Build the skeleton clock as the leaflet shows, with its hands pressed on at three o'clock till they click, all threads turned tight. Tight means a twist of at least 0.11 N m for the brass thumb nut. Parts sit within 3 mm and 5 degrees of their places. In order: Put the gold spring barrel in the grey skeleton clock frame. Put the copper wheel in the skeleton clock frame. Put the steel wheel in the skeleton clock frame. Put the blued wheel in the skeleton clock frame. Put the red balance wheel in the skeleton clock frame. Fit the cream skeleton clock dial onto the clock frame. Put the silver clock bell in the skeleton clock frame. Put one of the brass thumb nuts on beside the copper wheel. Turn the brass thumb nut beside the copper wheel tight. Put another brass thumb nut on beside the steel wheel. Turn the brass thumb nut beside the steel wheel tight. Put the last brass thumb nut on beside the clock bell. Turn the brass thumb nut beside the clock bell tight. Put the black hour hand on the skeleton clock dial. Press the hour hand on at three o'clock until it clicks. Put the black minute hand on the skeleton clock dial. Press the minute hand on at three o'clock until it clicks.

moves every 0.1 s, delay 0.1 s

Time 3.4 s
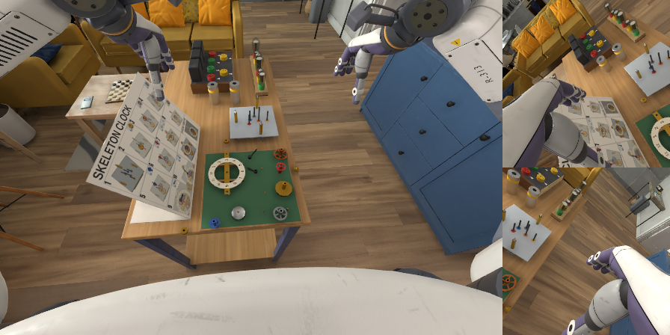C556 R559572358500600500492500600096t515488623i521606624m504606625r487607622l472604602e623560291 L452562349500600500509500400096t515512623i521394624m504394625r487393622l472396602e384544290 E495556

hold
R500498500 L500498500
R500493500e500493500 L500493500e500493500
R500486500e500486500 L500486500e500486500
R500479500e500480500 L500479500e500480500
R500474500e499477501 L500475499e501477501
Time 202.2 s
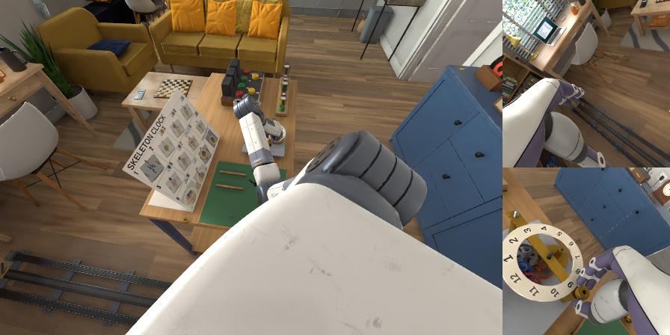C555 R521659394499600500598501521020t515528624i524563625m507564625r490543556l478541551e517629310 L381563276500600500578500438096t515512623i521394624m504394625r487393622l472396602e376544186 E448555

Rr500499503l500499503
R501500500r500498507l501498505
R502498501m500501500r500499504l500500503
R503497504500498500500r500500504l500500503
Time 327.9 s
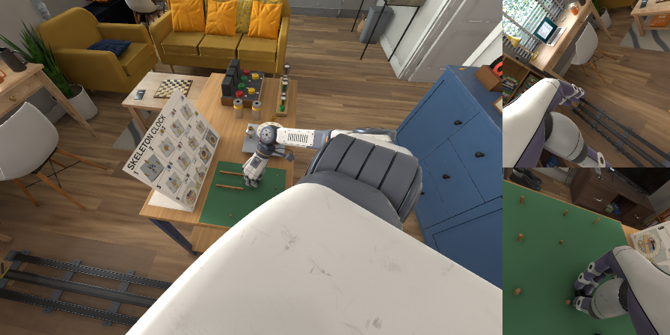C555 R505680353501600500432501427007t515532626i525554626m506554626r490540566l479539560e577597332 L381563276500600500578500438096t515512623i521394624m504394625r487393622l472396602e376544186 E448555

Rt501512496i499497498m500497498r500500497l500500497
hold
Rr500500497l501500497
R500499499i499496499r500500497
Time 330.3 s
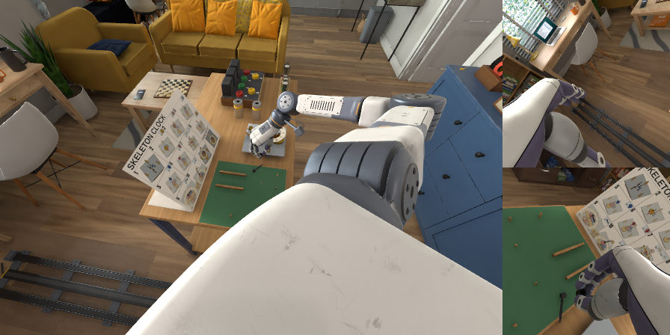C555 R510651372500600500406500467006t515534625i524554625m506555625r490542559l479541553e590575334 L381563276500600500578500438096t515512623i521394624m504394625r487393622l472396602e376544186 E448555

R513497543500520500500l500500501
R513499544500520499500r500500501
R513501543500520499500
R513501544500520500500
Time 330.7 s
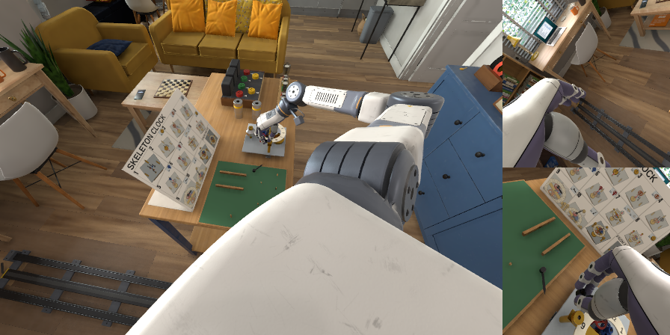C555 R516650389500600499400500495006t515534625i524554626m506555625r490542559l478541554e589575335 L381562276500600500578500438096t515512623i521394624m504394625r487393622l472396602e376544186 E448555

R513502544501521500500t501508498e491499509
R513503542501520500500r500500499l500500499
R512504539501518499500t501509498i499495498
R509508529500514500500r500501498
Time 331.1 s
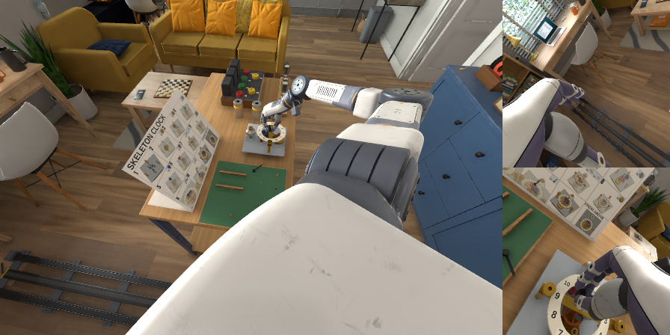C555 R521651407500600499403500523006t515534625i524554626m506555625r490542559l478541553e585575338 L381562276500600500578500438096t515512623i521394624m504394625r487393622l472396602e376544186 E448555

R505510519500510500500m500495498
R503508509
Rt501507498i499497499m500496498
Rr500499501
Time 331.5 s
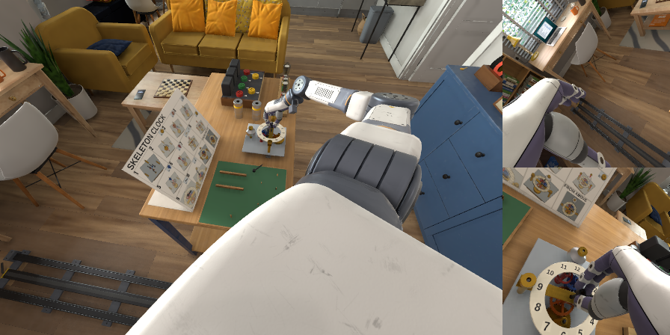C555 R523654413500600499406500534006t515534625i524554626m506555626r490543558l478541553e581579340 L381562276500600500578500438096t515512623i521394624m504394625r487393622l472396602e376544186 E448555

Rl501500501
hold
R500501500
R501504500
R501506499
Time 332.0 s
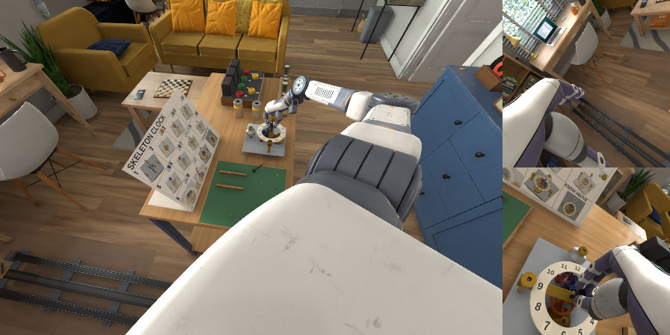C555 R523654413500600499406500534006t515534625i524554626m506555625r490542559l479540554e581579340 L381562276500600500578500438096t515512623i521394624m504394625r487393622l472396602e376544186 E448555

R501506499i499496498
R500505500
R500504500t501508498
R500504500
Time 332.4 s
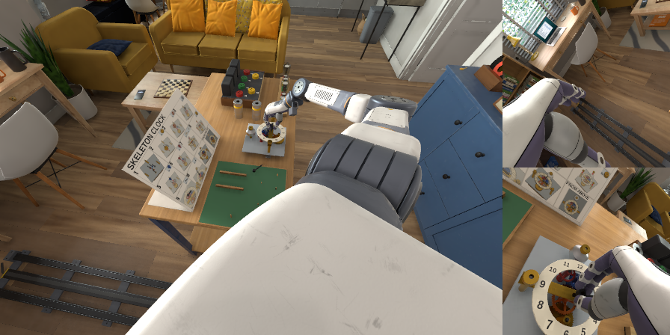C555 R524656413500600499406500534006t515534625i524554625m506555625r490542559l479540554e581581340 L381562276500600500578500438096t515512623i521394624m504394625r487393622l472396602e376544186 E448555

hold
Rt501509498i499496499l500500499
Rr500501499
Rm500495498l500501499
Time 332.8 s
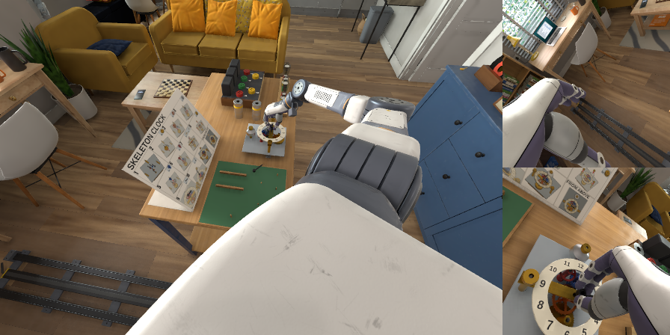C555 R524657413500600499406500534006t515534625i524554625m506555625r490542559l479540553e580582339 L381563276500600500578500438096t515512623i521394624m504394625r487393622l472396602e376544186 E448555

hold
R500503500
R500505499
R500507499
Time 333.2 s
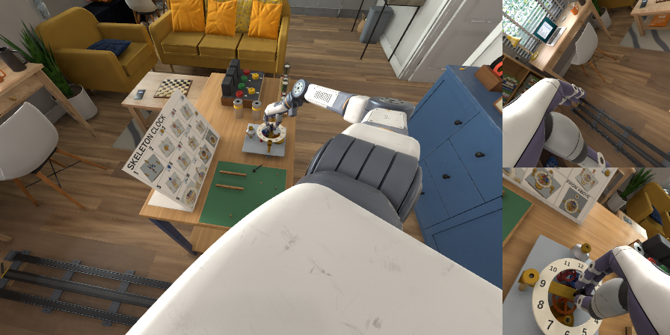C555 R524657413500600499406500534006t515534625i524555626m507555625r490543558l478541552e580582339 L381563276500600500578500438096t515512623i521394624m504394625r487393622l472396602e376544186 E448555

R500507500
hold
hold
hold
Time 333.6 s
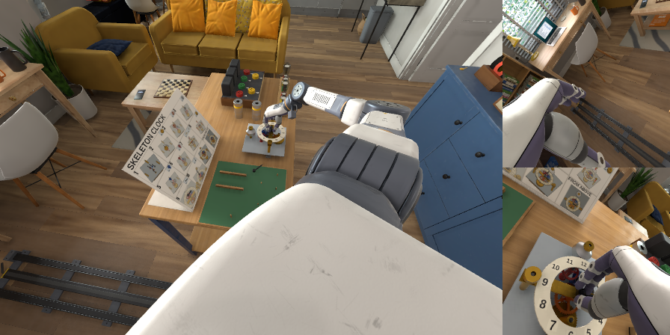C555 R523660413500600499406500534006t515534625i524554626m507555625r490543558l478541552e579584339 L381563276500600500578500438096t515512623i521394624m504394625r487393622l472396602e376544186 E448555

Rt501505499i500498499m500498499
Rt500499500i500499500m500499500
Rt500498500i500502500m500502500
Rt500496500i500504500m500505500
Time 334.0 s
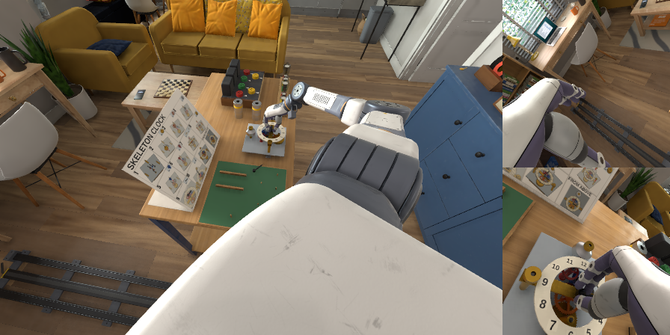C555 R523660413500600499406500534007t515533625i524555626m507555625r490543558l478541552e579584339 L381563276500600500578500438096t515512623i521394624m504394625r487393622l472396602e376544186 E448555

Rt500494500i500509500m500509500r500500502l500500502
Rt500497499
Rt500500499m500504500r500497504l501497503
Rt500502499i500501500r500498504l501498503
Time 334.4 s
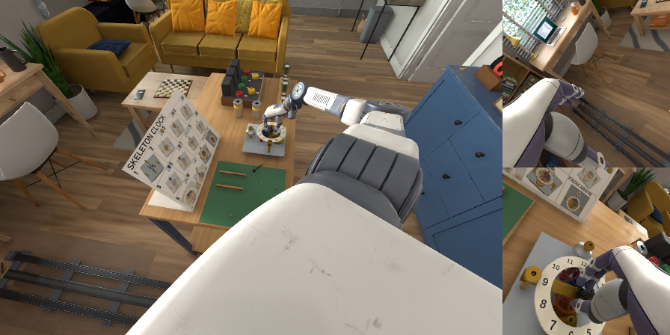C555 R524660413500600499406500534020t515528625i524562626m507563625r490542559l478541554e579584339 L381562276500600500578500438096t515512623i521394624m504394625r487393622l472396602e376544186 E448555

Rm500499500r500499504l500500503
R500499500r500501503l500500503
R500495500r500500502
R500488500501500500500r500500502
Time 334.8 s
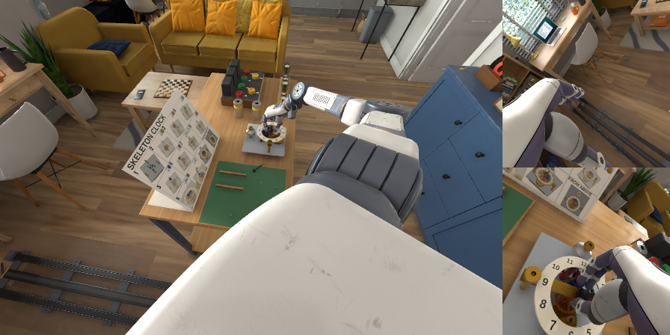C555 R523660413500600499406500534019t515530624i524564626m507563625r490541564l479540558e579584339 L381562276500600500578500438096t515512623i521394624m504394625r487393622l472396602e376544186 E448555

R504486497l500500501
R510491492e513483497
R512498491
hold
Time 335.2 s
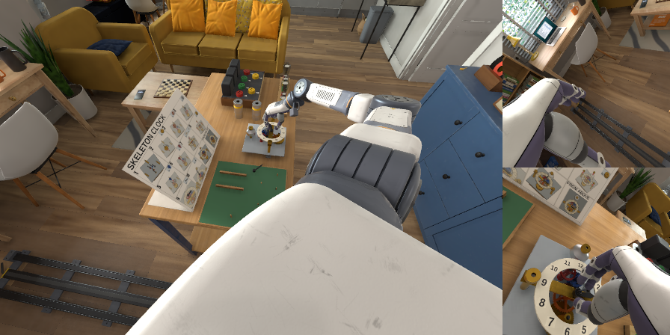C555 R525655412500600500406500534019t515530624i524564626m507563625r490541566l479539559e583579339 L381563276500600500578500438096t515512623i521394624m504394625r487393622l472396602e376544186 E448555

hold
hold
hold
R494500507
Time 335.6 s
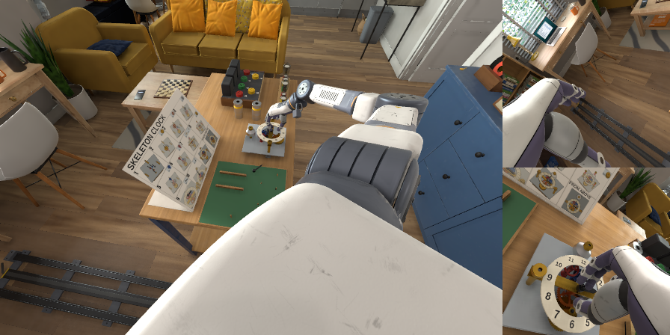C555 R527656411500600500406500534019t515530624i524564626m507563625r490541566l478539560e584578338 L381563276500600500578500438096t515512623i521394624m504394625r487393622l472396602e376544186 E448555

R487500513
R482500518
R482500518
R482500518
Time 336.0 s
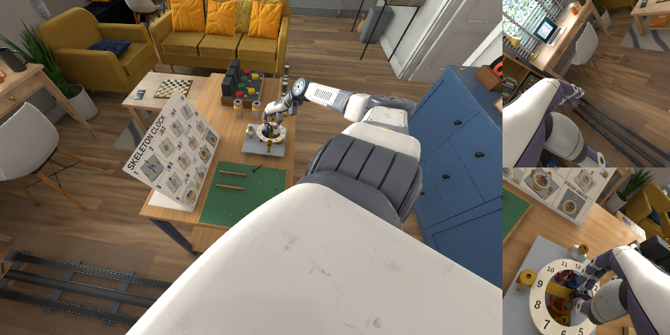C555 R523656415500600500406500534019t515530624i524564626m507563625r490541566l478539560e579581341 L381563276500600500578500438096t515512623i521394624m504394625r487393622l472396602e376544186 E448555

R484501516
R489508510
R495514504
R500514500
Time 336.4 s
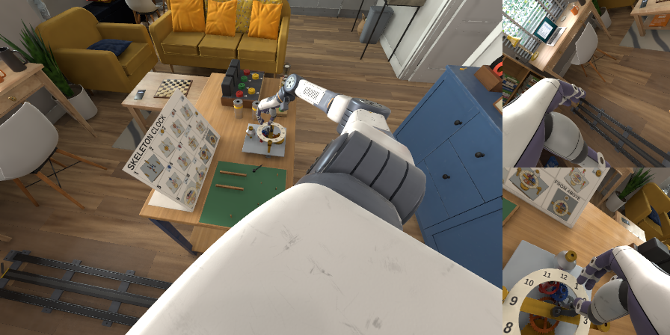C555 R516657421500600500406500534019t515530624i524564626m507563625r490541566l478539560e570587344 L381563276500600500578500438096t515512623i521394624m504394625r487393622l472396602e376544186 E448555

R501508500
R502503501
R503501501
R503501501
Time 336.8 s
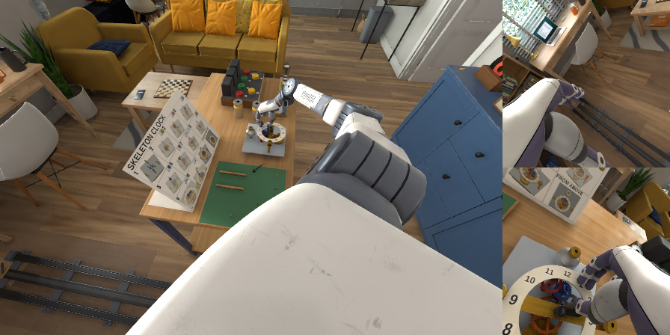C555 R516661422500600500406500534019t515530624i524563626m507563625r490541566l478539560e568589344 L381563276500600500578500438096t515512623i521394624m504394625r487393622l472396602e376544186 E448555

R503501501
R503501501
R503501501
Ri499499499
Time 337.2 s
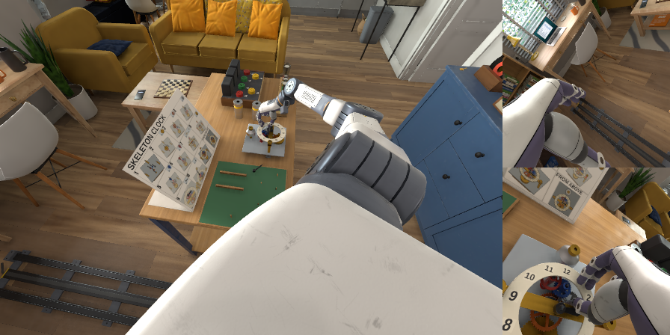C555 R518661422500600500406500534019t515530624i524564626m507563625r490541566l478539560e568589344 L381563276500600500578500438096t515512623i521394624m504394625r487393622l472396602e376544186 E448555

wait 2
Ri500501500
hold
Rm499500500
hold
R500495500
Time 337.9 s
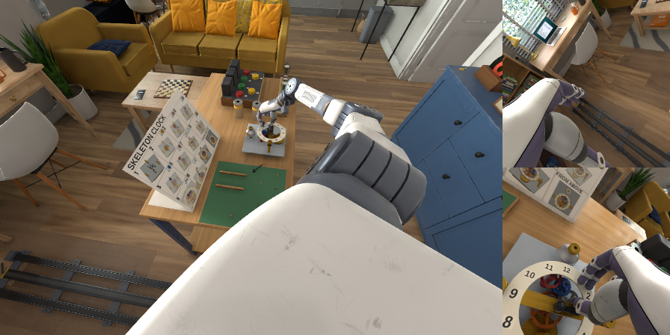C555 R518661422500600500406500534018t515530624i523563625m506563625r490541566l478539560e568589344 L381563276500600500578500438096t515512623i521394624m504394625r487393622l472396602e376544186 E448555

R500486500
R504483497
R510489491m501500500
R514497485e523484493
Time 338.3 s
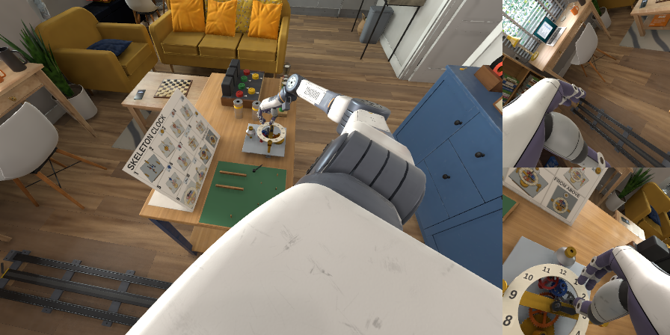C555 R519656421500600500406500534018t515530624i523564625m506563625r490541566l478539560e571586344 L381563276500600500578500438096t515512623i521394624m504394625r487393622l472396602e376544186 E448555

R515500483e523483493
R515500484e521484492
R515500484e520486490
R512500487
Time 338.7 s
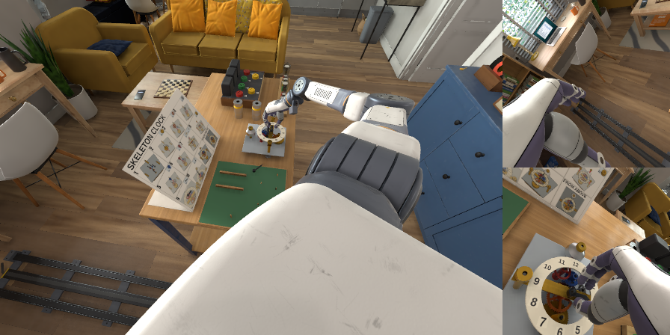C555 R525656415500600500406500534018t515530624i523564625m507563625r490541566l478539560e580580341 L381563276500600500578500438096t515512623i521394624m504394625r487393622l472396602e376544186 E448555

R506500493
hold
hold
hold
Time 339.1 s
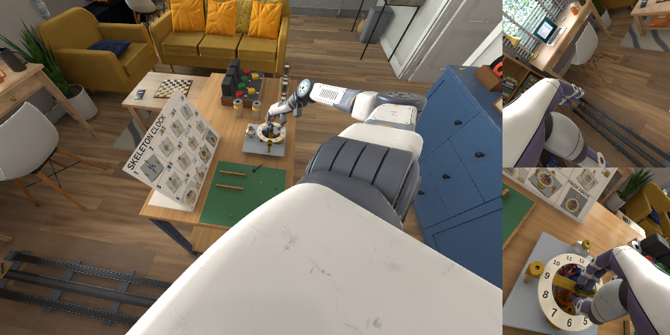C555 R527656412500600500406500534018t515530624i523564625m507563625r490541566l478539560e584577339 L381563276500600500578500438096t515512623i521394624m504394625r487393622l472396602e376544186 E448555

R500504500
R500507500
R500507500
R501506500
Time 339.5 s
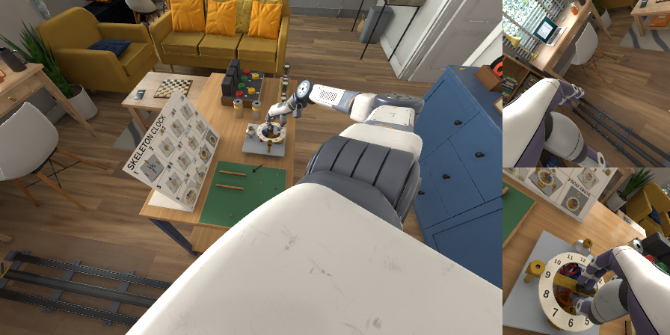C555 R527657412500600500406500534018t515530624i523564625m507563625r490541566l478539560e583579339 L381563276500600500578500438096t515512623i521394624m504394625r487393622l472396602e376544186 E448555

R501506500
R501508499i501500501
R502511499
R503514499m499502501
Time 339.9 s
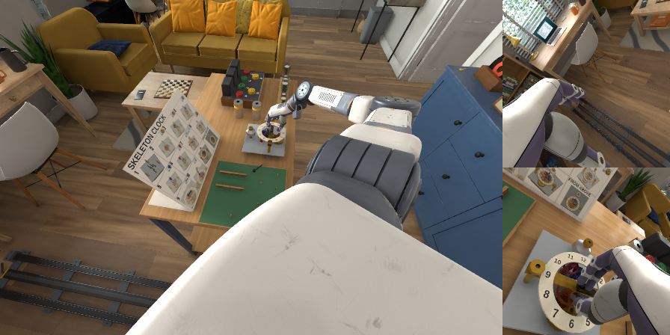C555 R527658413499600501406499534017t515530624i523562625m507562625r490541566l478539560e582580339 L381563276500600500578500438096t515512623i521394624m504394625r487393622l472396602e376544187 E448555

R503516498
R504518498
Ri500503501m500503501
Ri500504502
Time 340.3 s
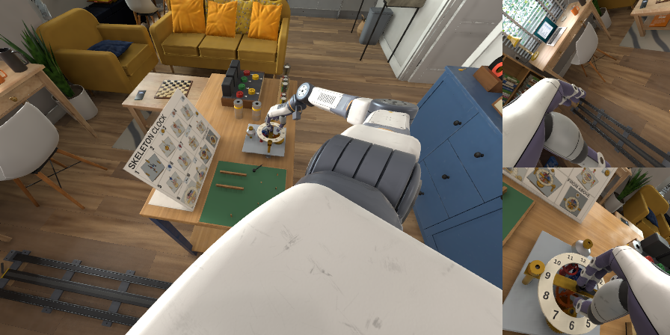C555 R527658414498600501406497534016t515530624i524561624m506561624r490541566l478539560e582582340 L381563276500600500578500438096t515512623i521394624m504394625r487393622l472396602e376545188 E448555

Ri501505502m501504502
R505518499498500497500m501504502
Ri501506502m501505502
R505518498
R505516498i500507503
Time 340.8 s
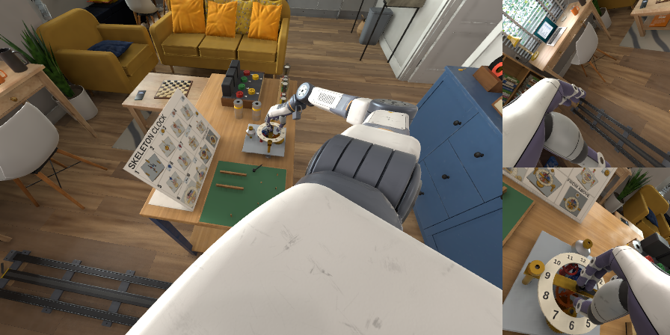C555 R527658414498600501406497534017t515530624i524561624m506562625r490541566l478539560e582582340 L381563276500600500578500438096t515512623i521394624m504394625r487393622l472396602e376545188 E448555

R504512498m500505502
R504508498i501507502
R503504499i501507502
R502502499
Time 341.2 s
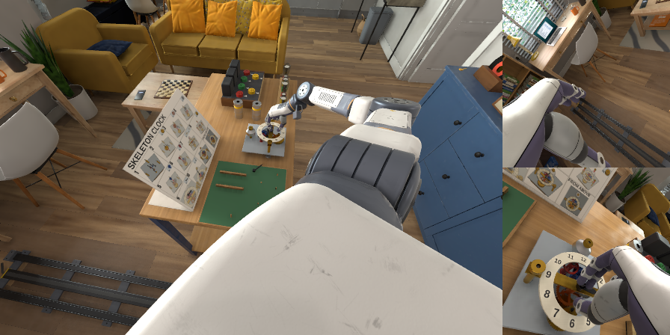C555 R527658413499600501406499534020t515530624i523563626m506566626r490541566l478539560e582581339 L381563276500600500578500438096t515512623i521394624m504394625r487393622l472396602e376544187 E448555

R502500499m500501501
R497499501
R489500504i501503500m500498500
R486503505i500499499
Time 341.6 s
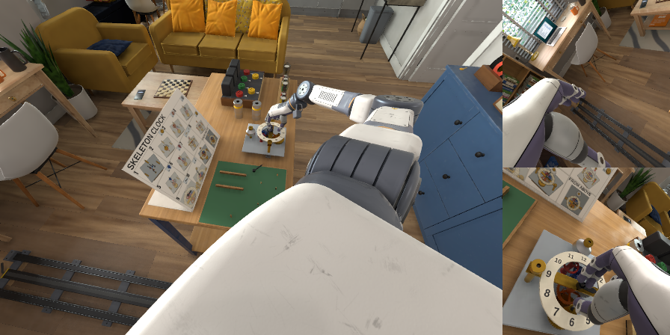C555 R527657412500600500406500534023t515530624i524568627m506567627r490541566l478539560e583579338 L381562276500600500578500438096t515512623i521394624m504394625r487393622l472396602e376544186 E448555

R491507503i500496498m500497498
R497509501i499496499m500498499
R500507500
R501504500
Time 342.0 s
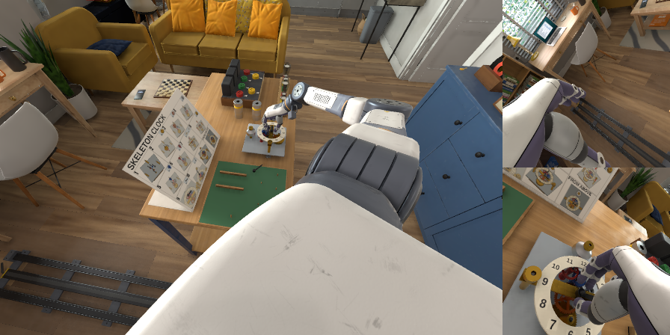C555 R524660413500600500406500534019t515530624i524564626m506564625r490541566l478539560e580582339 L381563276500600500578500438096t515512623i521394624m504394625r487393622l472396602e376544186 E448555

Ri500499500
hold
hold
Rt500504500i500494500m500494500
hold
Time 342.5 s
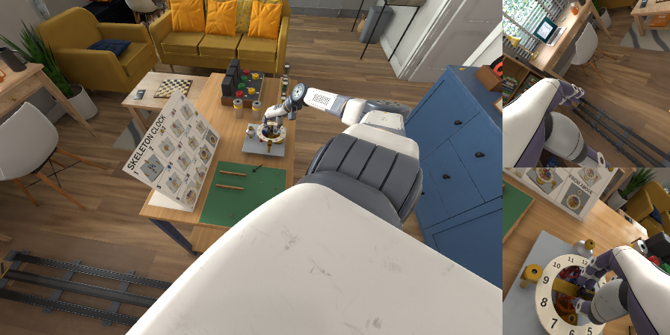C555 R524661413500600500406500534018t515530624i524563626m506563626r490541566l478539560e579583339 L381563276500600500578500438096t515512623i521394624m504394625r487393622l472396602e376544186 E448555

Rt500504500i500494499m500494499
Rt500504500i500494500m500499499
Rt500499500i500495500
Rt500502499i500499499m500496498
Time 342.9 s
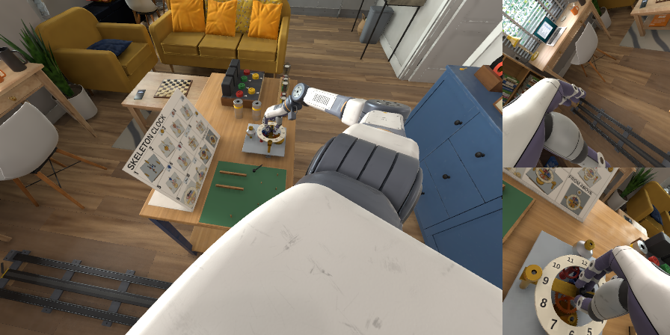C555 R524661413500600500406500534010t515534625i524556626m507561626r490541566l478539560e579583339 L381563276500600500578500438096t515512623i521394624m504394625r487393622l472396602e376544186 E448555

Rt500505498i499499498m500495498r500500498l500500498
Rr500500497
R501500500t500504499i499498499l501500497
R501499500r499500497
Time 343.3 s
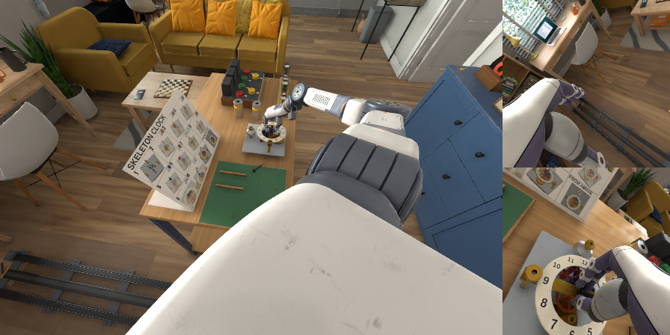C555 R524661413500600500406500534009t515534624i524557625m507561626r490541564l478539558e579583339 L381563276500600500578500438096t515512623i521394624m504394625r487393622l472396602e376544186 E448555

R501498500l500501498
R500496500
hold
hold
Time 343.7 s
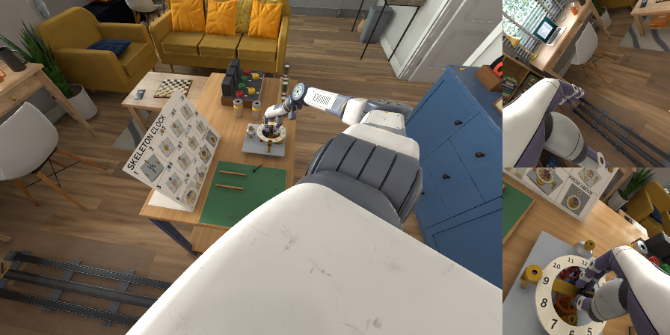C555 R524660413500600500406500534008t515535624i523557625m507559625r490541561l478540555e580583339 L381563276500600500578500438096t515512623i521394624m504394625r487393622l472396602e376544186 E448555

Rm499498500r500501499
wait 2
Rt500502500i500499500m500499500
Rt500501500i500501500m501501500r500499500
R500500500t500498500i500502500m501503500
Rt500496500i500504500m500505500
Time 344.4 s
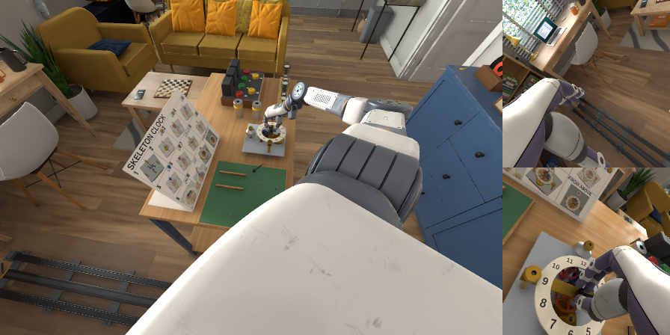C555 R524660413500600500406500534009t515534624i524558625m507558626r490541561l478540555e580583339 L381563276500600500578500438096t515512623i521394624m504394625r487393622l472396602e376544186 E448555

Rt500492500i500508500m500507500r500500502l500500501
Rt500495500l500500502
Rt500497500r500500502
Rr500500502l500500502
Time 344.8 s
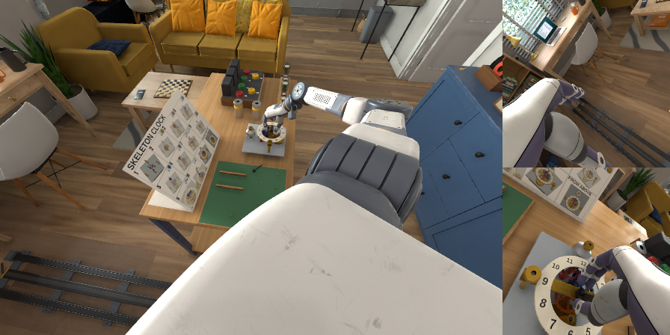C555 R524660413500600500406500534023t515528624i524565625m507565626r490541563l478540557e580583339 L381563276500600500578500438096t515512623i521394624m504394625r487393622l472396602e376544186 E448555

Ri500501500r500500502
Rr500500502l501500501
R500495499500499500500r500500502
R499486497500496500500l501499501e505486502
R497483493500490500500
R493487487500485500500
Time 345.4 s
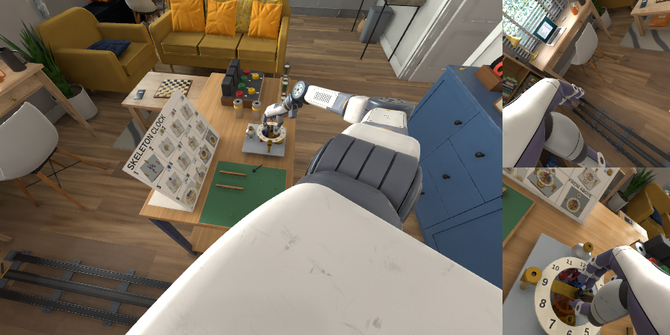C555 R524657413500600500405500532024t515527624i524566625m507566626r490541566l479540559e581580340 L381563276500600500578500438096t515512623i521394624m504394625r487393622l472396602e376544186 E448555

R492494483500481500500
R491497482500480500500
R491499482499480500500
R491499482499480500500
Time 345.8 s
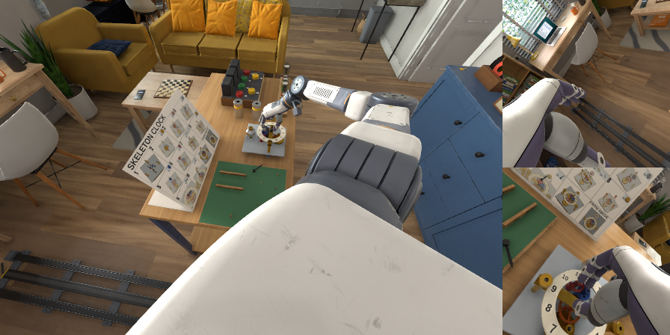C555 R521654407500600500400500509024t515527624i524566625m507566626r490541566l479539559e581579340 L381563276500600500578500438096t515512623i521394624m504394625r487393622l472396602e376544186 E448555

R492498482500480500500
R491498482500480500500
R491499481500480500500
R491500482500480500500
